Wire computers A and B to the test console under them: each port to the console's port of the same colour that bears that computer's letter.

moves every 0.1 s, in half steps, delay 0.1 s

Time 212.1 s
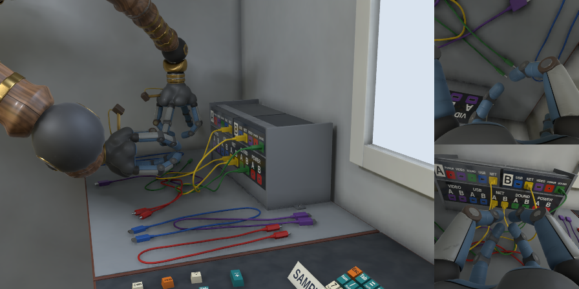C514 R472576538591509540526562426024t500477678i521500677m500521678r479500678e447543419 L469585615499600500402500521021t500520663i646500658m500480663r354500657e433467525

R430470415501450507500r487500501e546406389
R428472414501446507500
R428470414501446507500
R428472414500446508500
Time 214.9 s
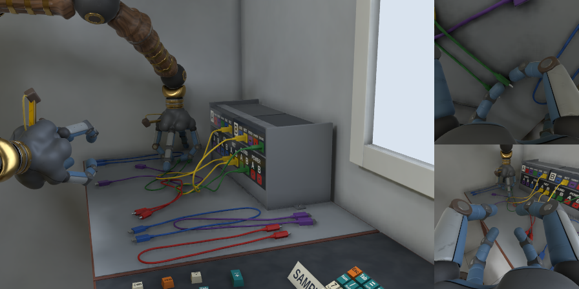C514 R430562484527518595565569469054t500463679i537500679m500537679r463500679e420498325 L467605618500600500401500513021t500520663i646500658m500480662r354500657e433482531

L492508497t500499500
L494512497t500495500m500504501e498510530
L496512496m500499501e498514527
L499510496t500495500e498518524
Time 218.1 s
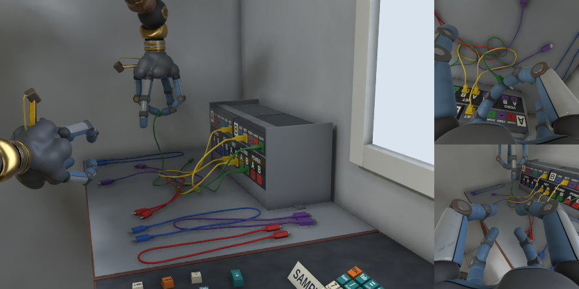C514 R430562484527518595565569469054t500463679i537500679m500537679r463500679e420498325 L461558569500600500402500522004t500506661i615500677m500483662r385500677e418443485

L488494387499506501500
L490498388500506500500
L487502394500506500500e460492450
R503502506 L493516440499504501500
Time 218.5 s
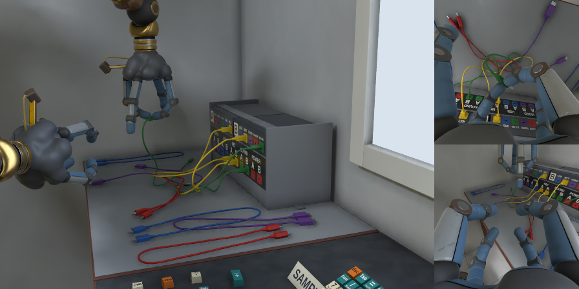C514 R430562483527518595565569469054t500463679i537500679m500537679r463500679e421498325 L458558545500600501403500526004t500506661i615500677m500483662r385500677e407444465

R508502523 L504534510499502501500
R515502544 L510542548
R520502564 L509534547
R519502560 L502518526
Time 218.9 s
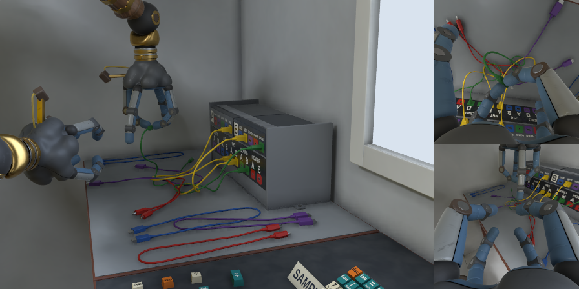C514 R432562491527518595565569469054t500463679i537500679m500537679r463500679e426500330 L459564547499600500404500527004t500506661i615500677m500483662r385500677e407448464

R510502543
R504500521 L496498496
R500500506
hold
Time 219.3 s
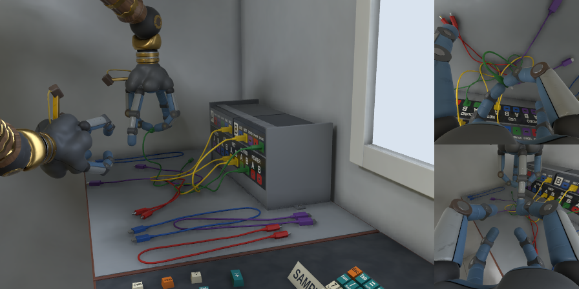C514 R435562500527518595565569469054t500463679i537500679m500537679r463500679e435504339 L459565549500600500404500527004t500506661i615500677m500483662r385500677e409450466

L501502499
hold
hold
R513496499
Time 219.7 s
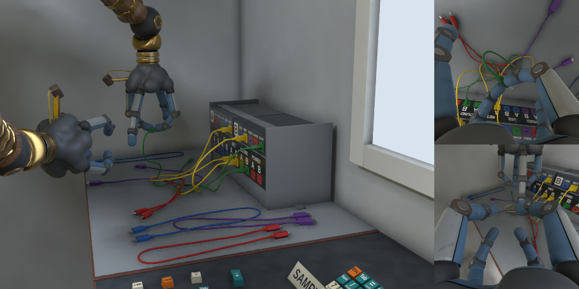C514 R435562501527518595565569469054t500463679i537500679m500537679r463500679e436504340 L459566549500600500404500527004t500506661i615500677m500483662r385500677e410450466

R528490501
R547482505 Lt500495496m500509493
R558476514 Lm500509494
R556480544503500500500 Lt500496496
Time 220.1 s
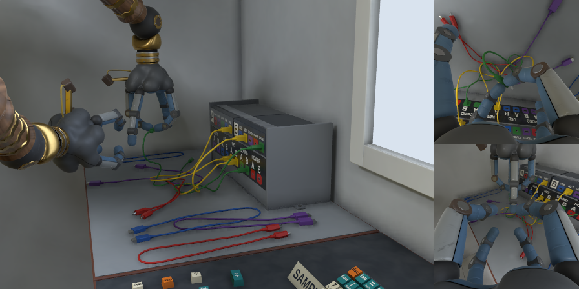C514 R443559502527518595565569469054t500463679i537500679m500537679r463500679e437501341 L459565549500600500404500527004t500506661i615500677m500483662r385500677e410450466

R549490577e576502596
R544496613e571542618
R540500631t500502500i498500500m500497500r503500500e555574624
R526506605t500505500i495500500m500495500r506500500e544558610 Lm500508495
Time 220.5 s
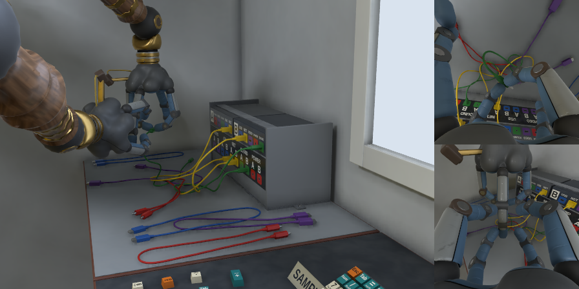C514 R454556522526517595565570470054t500463679i537500679m500537679r463500679e447504354 L459566549500600500404500527004t500507661i615500677m500483662r385500677e410450466

R516512565m500495500e538526589
R509522536t500505500i495500500m500495500r506500500e527516566
R505532523t500505500i495500500m500495500r506500500e517522556
R502532517500500500500t500505500i495500500m500495500r506500500e512522547
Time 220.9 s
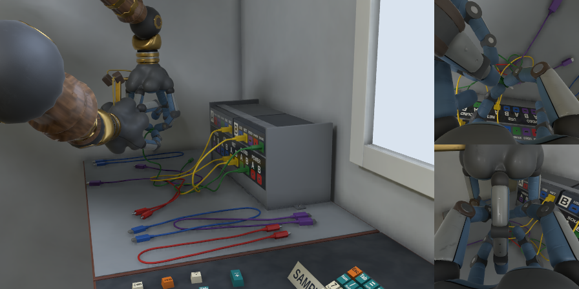C514 R458559536527517595565570470043t500469679i532500679m500531679r470500679e452514368 L459565549500600500404500527004t500507661i615500677m500483662r385500677e409450466

R504528513t500505500i495500500m500495500r506500500e512516541
R503520509t500505500i495500500m500494500r506500500e513508537
R500512506t500505500i495500500m500494500r506500499e513502534
Rt500505500i495500500m500494500r506500499e515494530
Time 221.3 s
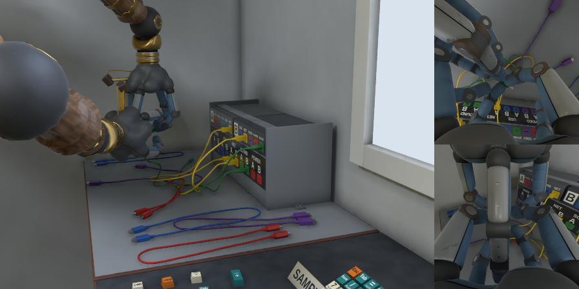C514 R458564539526517595565570470032t500475679i526500679m500526679r476500680e451520372 L459566549500600500404500527004t500507661i615500677m500483662r385500677e409450466

R500500497t500505500i495500500m500494500r506500500 L497498497
R500498497t500505500i495500500m500494500r505500500
Rt500505500i494500500m500494499r505500500 L500496497
R499500499t500505500i494500500m500494499r506500500
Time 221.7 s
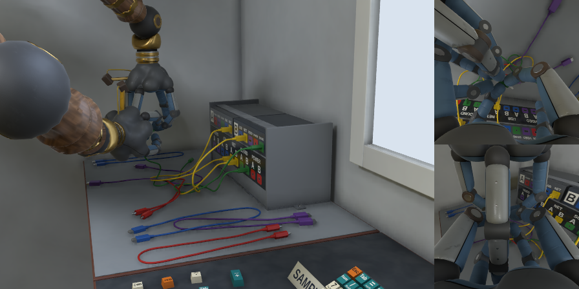C514 R459564540526517595565570470017t500482679i520500679m500518680r483500679e451519373 L459565549500600500404500527004t500507661i615500677m500483662r385500677e409449466

R500500500t500505500i494500500m500494500r506500500 L500498497
R501498501t500505500i494500500m500495500r506500500
R501498501t500503500i494500499m500494500r507500499 L499498496t500497498m500506496
Rt500499500i493500499m500493499r504500499 L497498497t500499499m500502498
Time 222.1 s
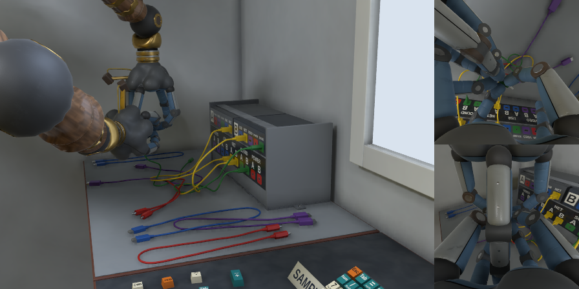C514 R459564541526517595565570470006t500487679i514500680m500512680r488500680e452519373 L459565549500600500404500527004t500507661i615500677m500483662r385500677e409449466

R501498499i495500499m500492500r502501498 L497498497t500501500m501500500e514494523
Rt500502499i497500498m500492500r505501498 L499498496t500502500m501499500
R500498500t500507497i492501495m500492494r511501495 L499498496t500502500m501498500
Rt500511494i487501491m500487489r516500491 L499498499t500503500m500497500
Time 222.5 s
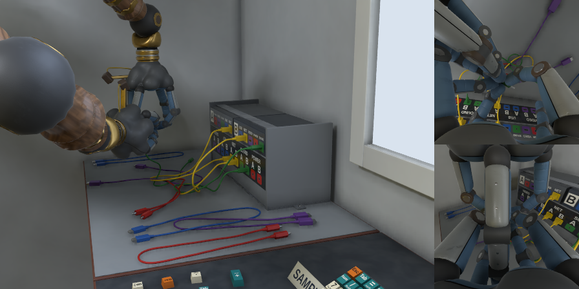C514 R459563541526517595565570470003t500486680i511500680m500508682r489500680e453518374 L459564549500600500404500527007t500508661i615500677m500482662r385500677e409448466

Rt500513493i483500490m500484487r519500489 L499496499t500507500i506500497m500495500r494500497
R499500496 L501486504t500510501i516500492m500495501r483500491
L503474511i517500491m500497501r483500491
L504464518i519500488m500500501r484500490
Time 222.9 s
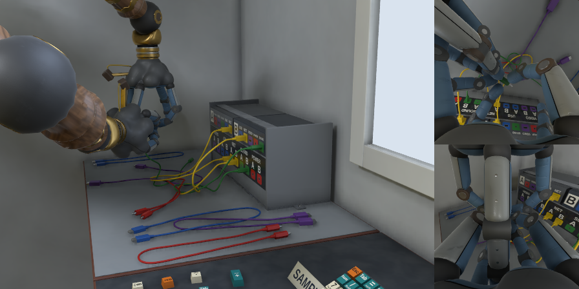C514 R459563541526517595565570470001t500488679i510501679m500509680r491501680e453518374 L459562550500600500404500527018t500515662i622500674m500478662r378500674e409447467

L507456521i515500489m500503500r487500490e518476539
Rt500508496i489499494m500488493r513499493 L509442527t500501500i512500491r489500491
L509430533i507500494r491500493e518488533
L509426533e519502529
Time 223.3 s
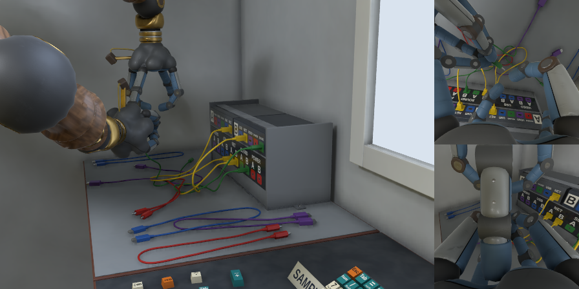C514 R459563541526517595565570470001t500488679i510501679m500509680r491501680e453518374 L461550556500600500404500527021t500520662i644500659m500479663r358500661e409442470

Rr514499492 L508434531e520494536
L507450524i505500496r499500499e520490539
L505466517i505500496e521506530
L501484507e519514523
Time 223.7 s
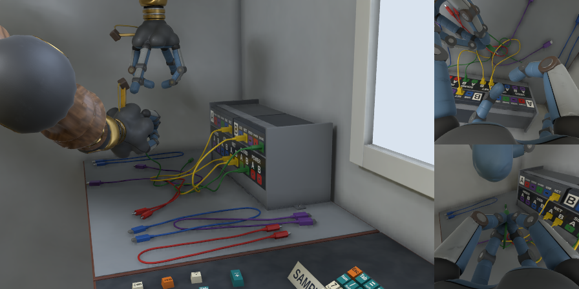C514 R459563541527517595565570470001t500488679i511501679m500509680r491501680e453518374 L463537563500600500404500527021t500520662i643500661m500480663r354500658e411440473

hold
hold
hold
R504508493501514499500 L502488493
R510516487503532497500 L503476489
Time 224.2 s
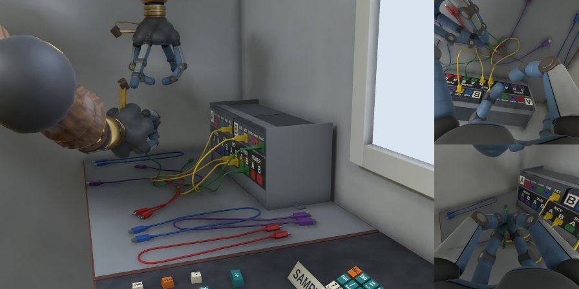C514 R459563541526517595565570470001t500488679i511501679m500509680r491501680e453518374 L463536563500600500404500527021t500520662i646500658m500480663r354500657e411442473

R513524485504548496500i488499493m500487492 L509474478
R516528482504558496500t500510494i485499491m500484490r517499490e470600567 L516484468500498500500
R517532478504564496500t500511494i484499491m500483489r518499489 L519524465500494500500
R520534478506566494500 L516568468500494500500e518536507
